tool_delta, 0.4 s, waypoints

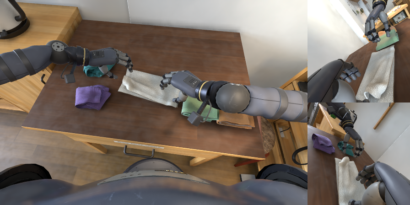R 57 459 282, -29 94 21, -62 -35 70, 46, tips 15 16 124, 21 77 125, 4 77 125, -13 78 122, -28 80 109. L -127 479 390, 41 91 10, -88 42 -22, 56, tips 15 -11 124, 21 -82 125, 4 -82 125, -12 -82 122, -28 -85 109. Base. Head 0 62. Camera 1346, 0 88 47, 100 0 0

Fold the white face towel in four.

R474554492531503456501t500500500i500500500m500500500r500500500l500500500 L492507518525518531501t500500500i500500500m500499499r500500500l500500500 B500500500
